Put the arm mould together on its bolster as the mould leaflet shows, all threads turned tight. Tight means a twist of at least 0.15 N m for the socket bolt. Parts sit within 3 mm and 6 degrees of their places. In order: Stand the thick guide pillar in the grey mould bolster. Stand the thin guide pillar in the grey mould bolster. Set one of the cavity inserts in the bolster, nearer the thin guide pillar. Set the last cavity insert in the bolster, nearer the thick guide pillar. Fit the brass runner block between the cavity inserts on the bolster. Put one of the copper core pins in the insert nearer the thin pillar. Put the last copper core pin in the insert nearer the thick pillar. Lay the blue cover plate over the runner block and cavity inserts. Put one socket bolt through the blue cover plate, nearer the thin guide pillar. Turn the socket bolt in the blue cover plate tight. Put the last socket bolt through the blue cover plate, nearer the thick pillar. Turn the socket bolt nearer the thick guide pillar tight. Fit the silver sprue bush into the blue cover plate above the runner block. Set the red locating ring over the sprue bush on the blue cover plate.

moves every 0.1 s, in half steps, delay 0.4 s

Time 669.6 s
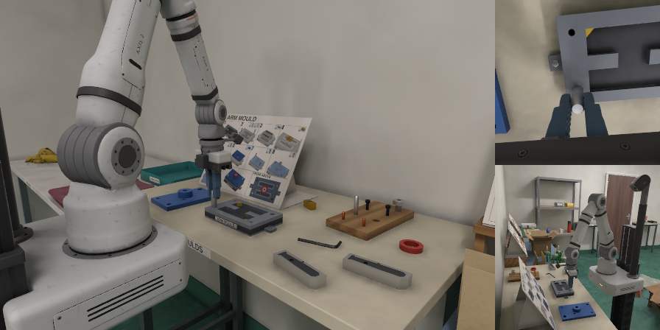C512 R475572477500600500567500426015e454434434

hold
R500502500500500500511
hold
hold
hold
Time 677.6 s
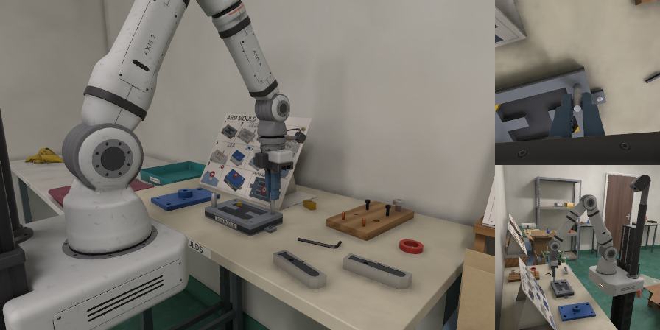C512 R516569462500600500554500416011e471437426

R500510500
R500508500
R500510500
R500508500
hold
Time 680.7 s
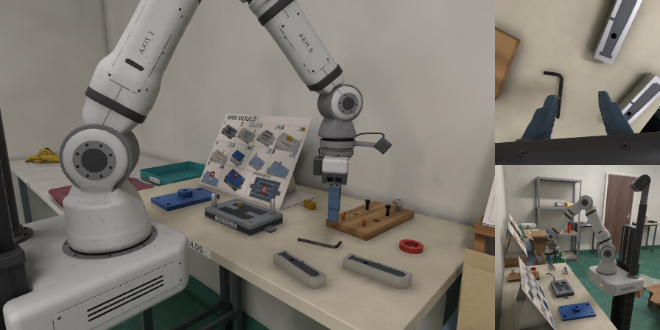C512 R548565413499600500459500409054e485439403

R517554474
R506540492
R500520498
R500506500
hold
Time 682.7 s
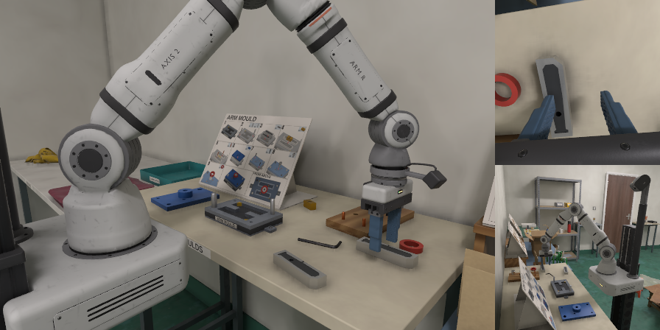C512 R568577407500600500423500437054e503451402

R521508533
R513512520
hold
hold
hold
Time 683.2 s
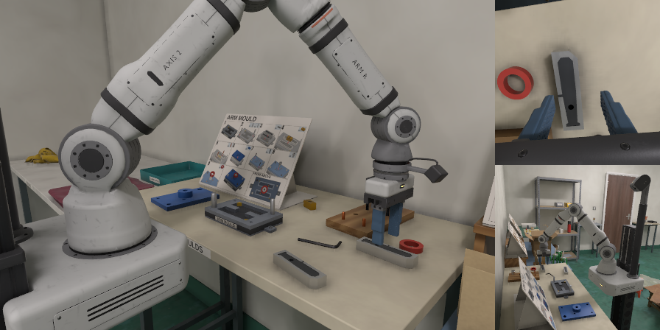C512 R571576412500600500423500436054e503452404

R500512500500500500493
R500526500500500500490
R500534500
R500528500
R498516500
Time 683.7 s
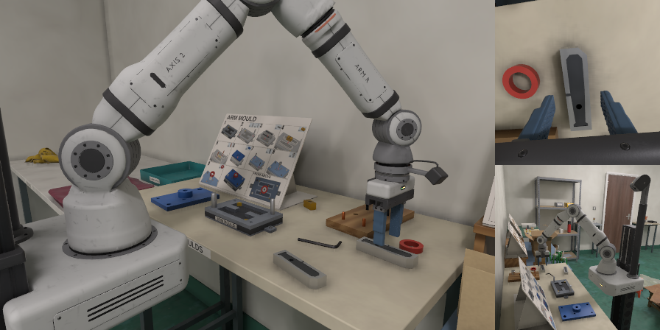C512 R572577414500600500423500436054e505454405

R500506500
hold
R500500500500500498479
hold
hold
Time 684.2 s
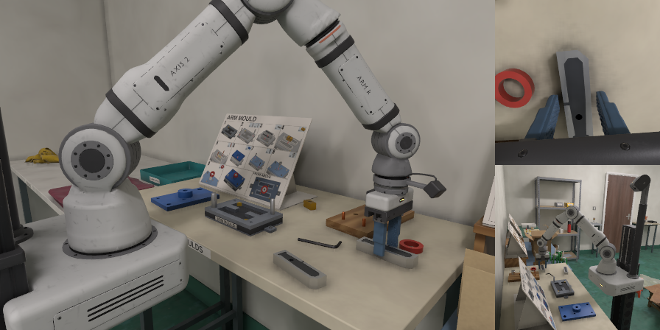C512 R572583414500600500423500436044e508457406

hold
hold
hold
R500478500
R500454500
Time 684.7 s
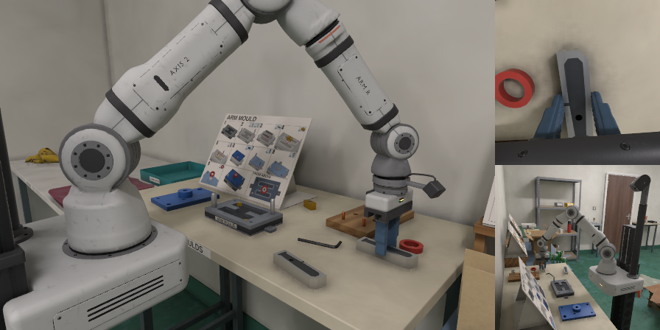C512 R572583414500600500423500436032e508457406

R498418504500500500500
R488398508500496500500
R473408523500478500500
R455434537500458500500
R443466549500436500500
R441480552500424500500
R439492552500416502500
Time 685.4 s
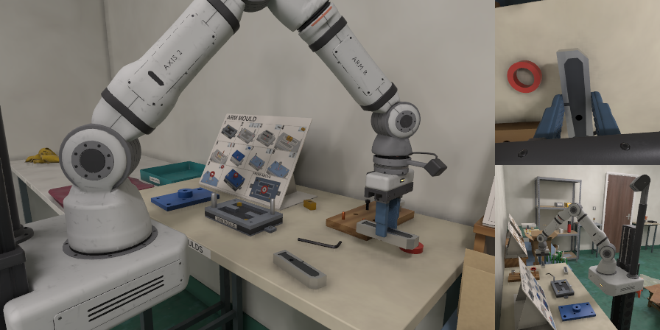C512 R571568415500600500425500434032e498448406

R441496552500416502500
R439496552500414500500
R439496552500414500500
R439494550500416500500
R439496550500416502500
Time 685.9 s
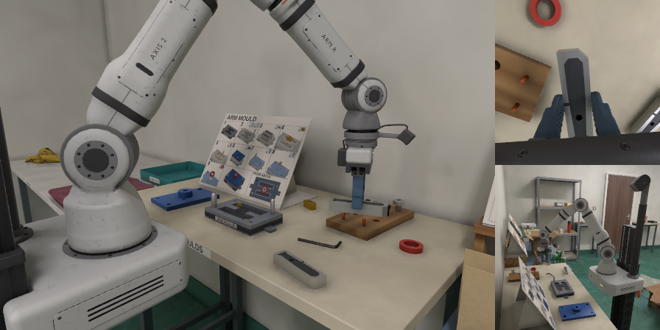C512 R556562427500600500475500403032e487441411

R439496552500416500500
R439496552500414500500
R439496552500416500500
R439496550500416502500
R441496552500416502500
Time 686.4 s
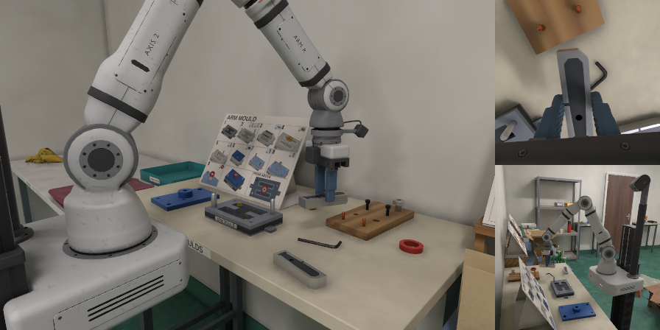C512 R541562440500600500547500412032e479437416

R439496550500414502500
R439496552500414500500
R439496550500416500500
R439496552500416500500
R441498550500416502500
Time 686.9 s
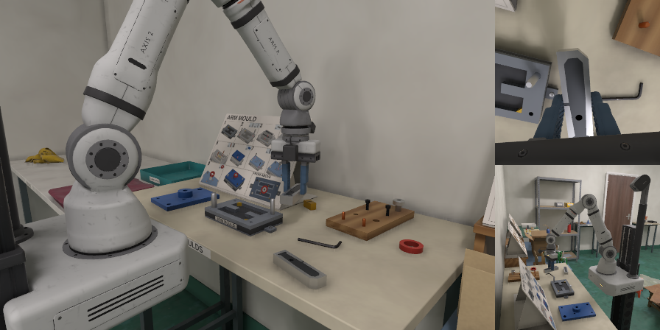C512 R526562453500600500594500467032e471435420

R443502551502416502500
R445510549502422502500
R451526539500446506500
R459540529498472512500
R476546517496492516500
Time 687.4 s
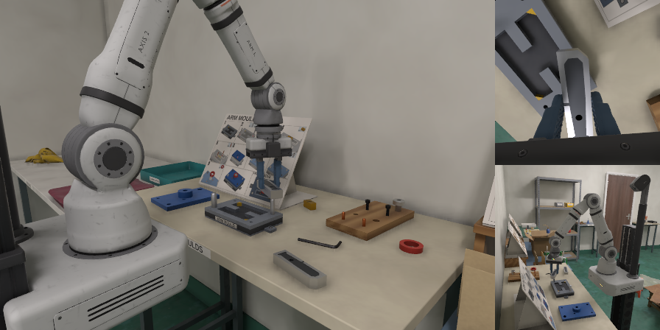C512 R510562466500600499592500539032e464434425

R488542508496498516500
R496526500498500510500
hold
hold
hold
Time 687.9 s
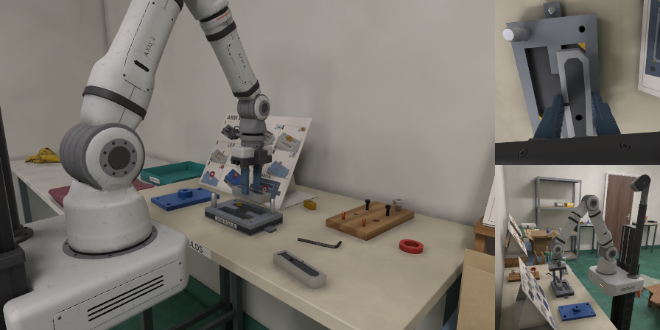C512 R501571474492600497573508567032e469439434

R500496500
R500498500
R500502498
R500506498
R500506498
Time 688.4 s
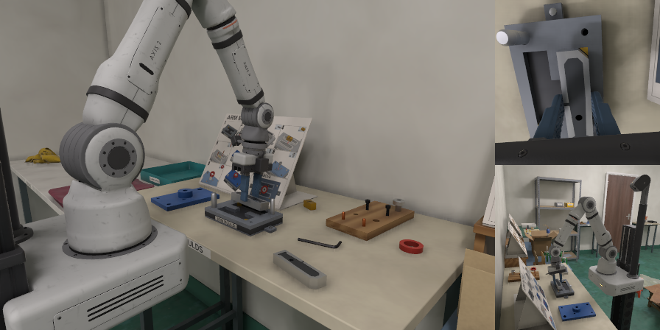C512 R500574474489599497573510567032e470440435

R500502500
R504498500
R504498500502500498500
R502500498506500496500
R500502500506500492500
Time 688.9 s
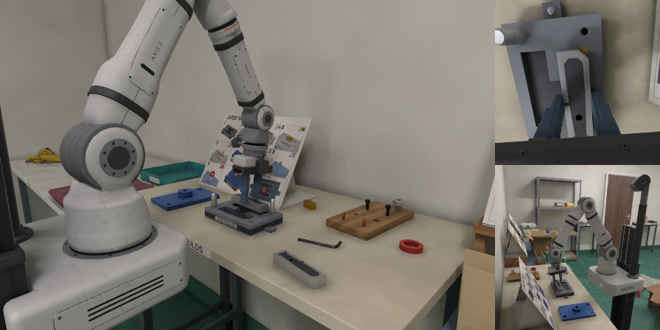C512 R500575474489599497573510567032e471440436

R500504500506500490500
R500506500504500490500
R500506500502500490500
R500504500500500492500
R500504502498500494500
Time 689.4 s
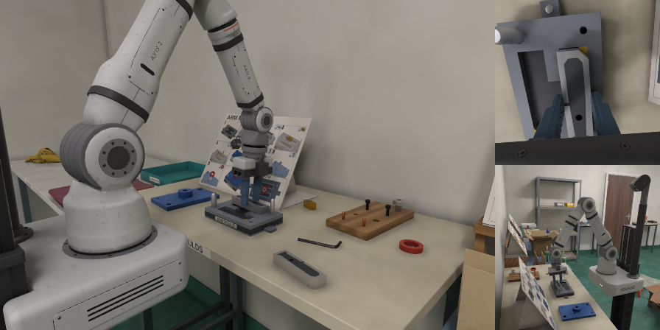C512 R501576474492600500574506567032e470440436

R500502500498500496500
R500500500
R500500500
hold
hold
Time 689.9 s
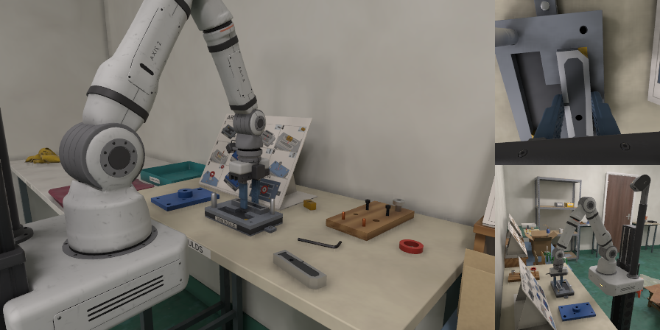C512 R500579474499600500574500567032e469440437

R500496500500500500500
hold
hold
hold
R500500500500500500510
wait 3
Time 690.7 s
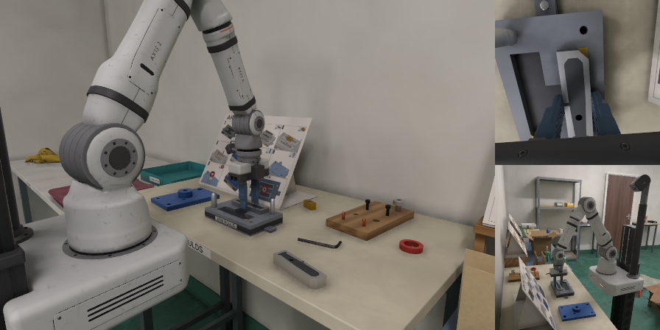C512 R500579474500600500574500568032e469440437

R500492498
R500476498
R502456494
R507436478
R517434454500502500503
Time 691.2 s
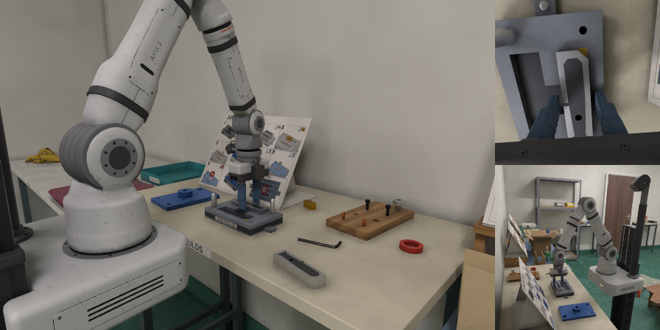C512 R500578474500600500574500568042e469440437

R528454427498506500500
R538480407498508500505
R541496395498508500500
R539498393500508500500
R535500391500508500500
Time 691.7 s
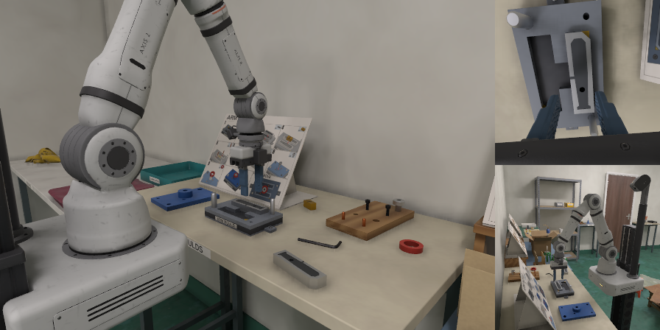C512 R504565466500600500575500566042e463433425

R535500391500508500504
R535500391498508498500
R533500389498508498500
R531500389498506500500
R529502389498508500505
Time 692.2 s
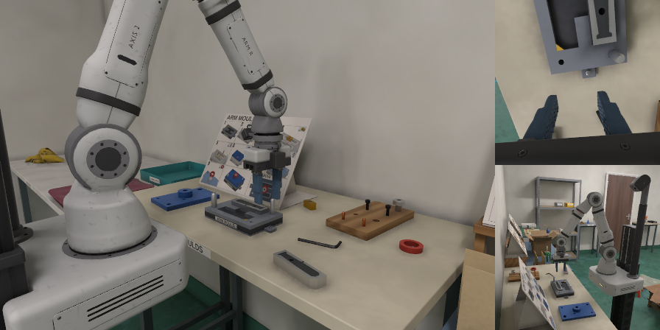C512 R513565439499600501579500561051e465431413

R527502389498508500500
R523512397498506500500
R520534415498504500500
R516556440498504500500
R509560470
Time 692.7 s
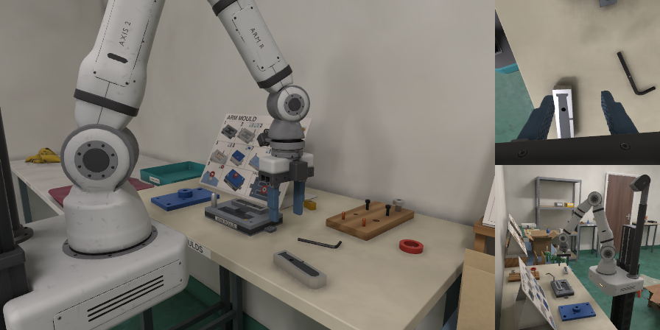C512 R521565412500600500583500555056e467430402

R502546490
R500524498
hold
hold
hold
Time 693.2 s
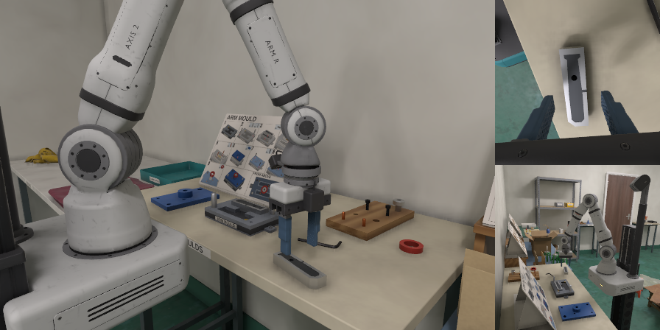C512 R524576398499600500585500553056e479435398

R498512498500500500492
R498526498500502500488
R498532498
R498528498
R498516500
R498506500
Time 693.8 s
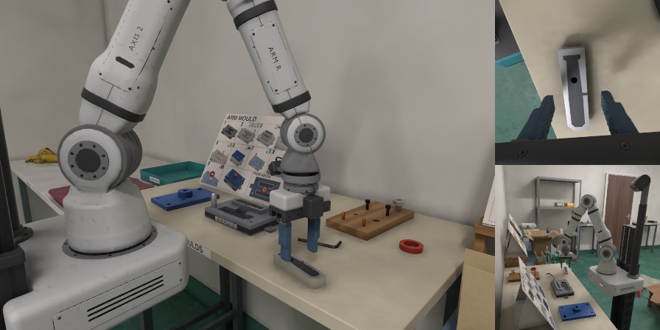C512 R524578398500600500585500553051e482437398

R500500500
R500500500500500500479
hold
hold
hold
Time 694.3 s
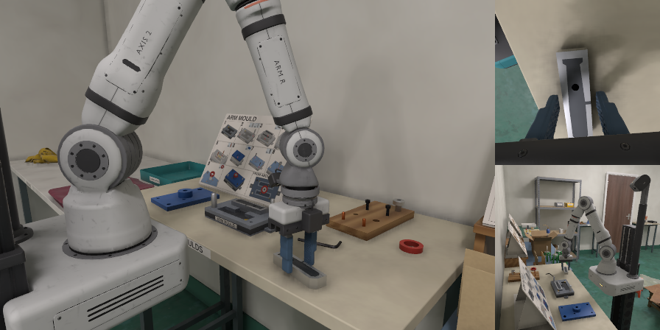C512 R523583398500600500585500552044e486439398

hold
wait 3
R500476500
R500450500
R500416504
R496396514
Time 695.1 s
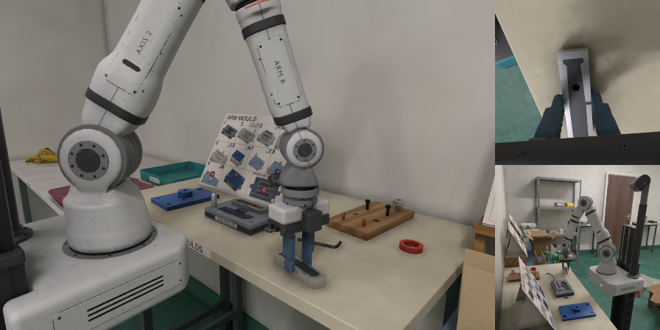C512 R523583398500600500585500552032e486439398

R491408542500498498500
R484438574500494498500
R475472599500492500500
R471488611500490502500
R461496615502490502500
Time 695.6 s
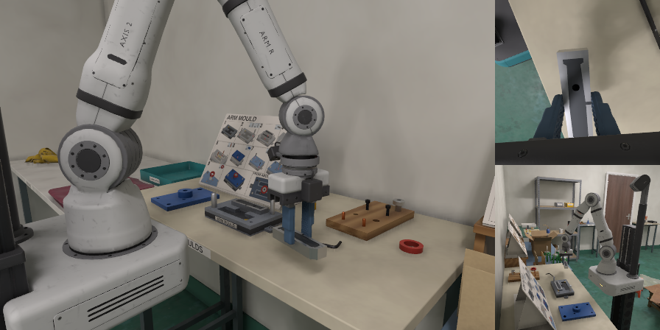C512 R523565401500600500585500552032e468431399

R457496615502492500500
R449498613502492500500
R443498609500490500500
R437498604500490500500
R433498602502492500500
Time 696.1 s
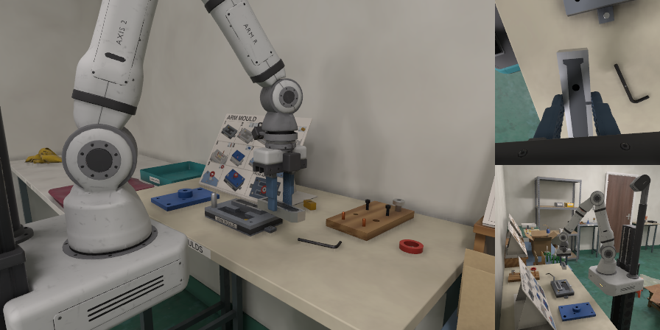C512 R515561428500600500581500559032e461429407

R429500598502492500500
R430506590502492500500
R442526571502492494500
R461544549504496488500
R483554526504498484500
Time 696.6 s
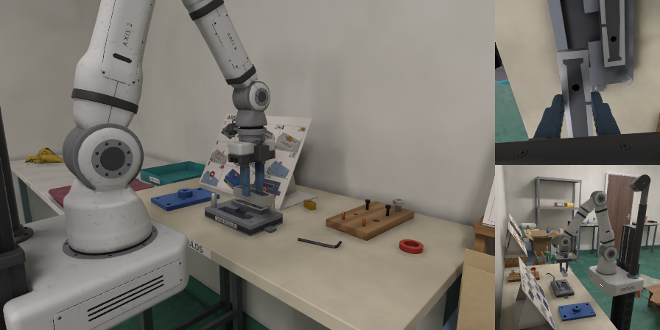C512 R499562454500600500576500565032e456429416

R496548512504500484500
R500530502
R500508500502500496500
hold
R498496498
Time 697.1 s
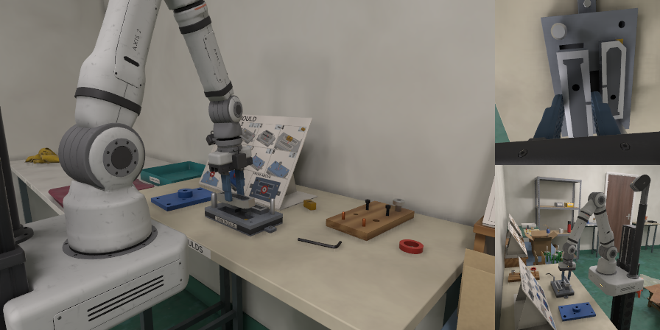C512 R491572465510599502574491567032e457432427

hold
R498500500
R498504500
R498506500
R500504500
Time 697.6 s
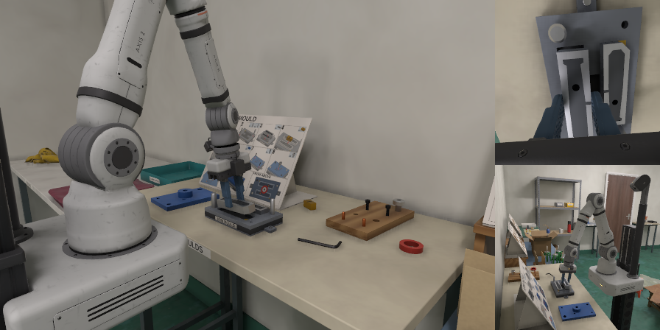C512 R491574465512599503573489567032e458433428

R498500500
R496498500498500500500
R494500500498498502500
R498502502496500506500
R498504502496500508500
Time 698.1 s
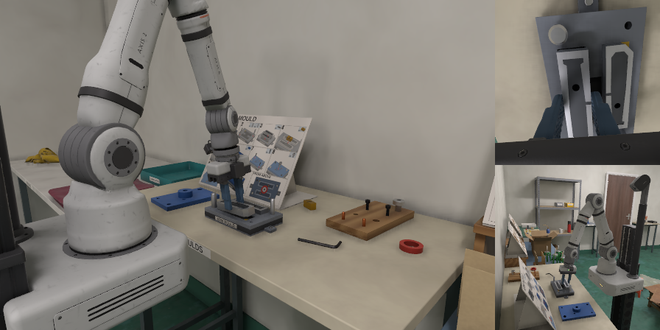C512 R490575465512599503573489567032e459434429

R498504502494500510500
R500506502496500510500
R500506502500500510500
R500506502502500508500
R500504500502500506500
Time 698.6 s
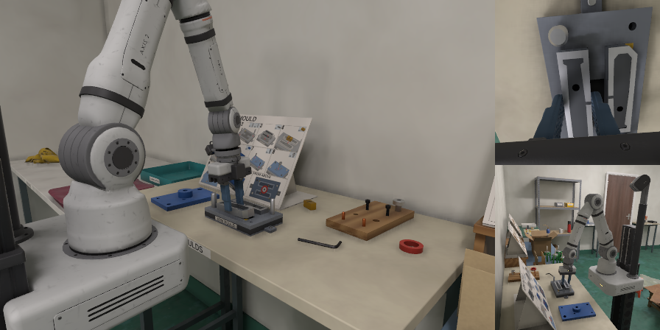C512 R490576465507600499573496568032e461435431

R500502500502500504500
R500502500
hold
hold
R500496500
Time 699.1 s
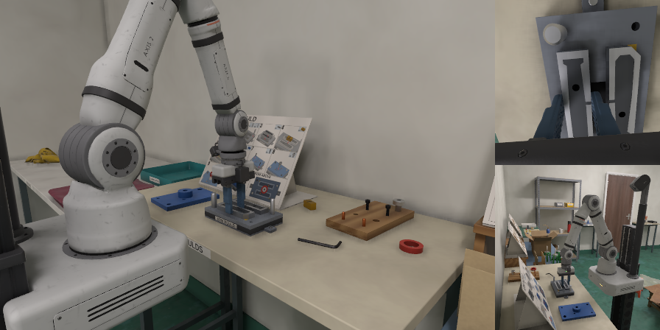C512 R490578465500600499574500568032e464436433

hold
hold
hold
R500500500500500500510
hold
hold
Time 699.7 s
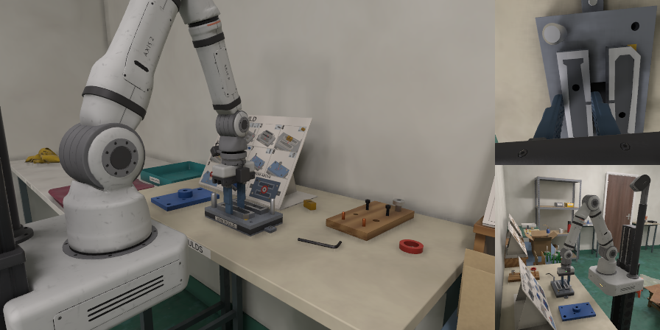C512 R490578465500600499574500568032e464436433

hold
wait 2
R500492500
R500474500
R502456500
R510442500
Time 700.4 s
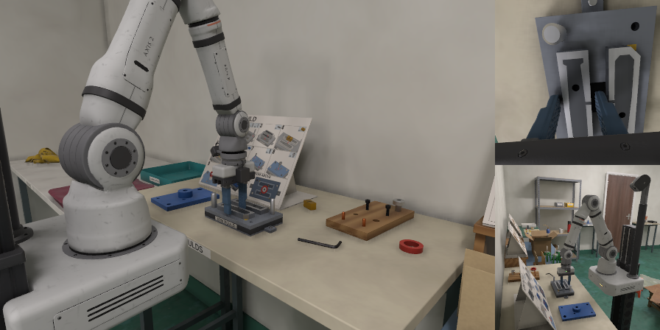C512 R490578465500600499574500568042e464436433

R524442501500510500508
R548456503500536500500
R568478504500562500517
R578494504500578500500
R580500504500584500513
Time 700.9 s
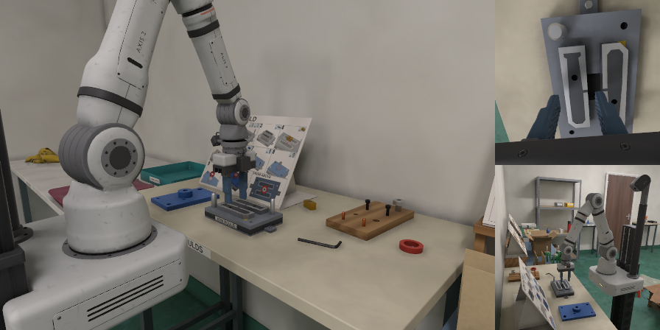C512 R493568465500600500575500566042e459432425

R578500504500584500500
R580500506500584498509
R580500506500586498500
R578502504500586498509
R578502504500586500500
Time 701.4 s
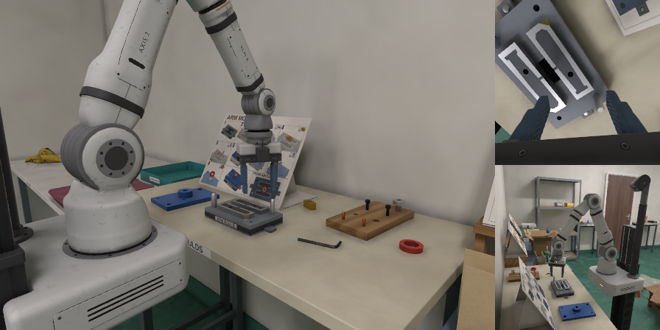C512 R511565466499600500600501509068e467435426

R578502506500584498509
R576506512500584498500
R570512520500576498503
R561520532500556500500
R551526539500536500500
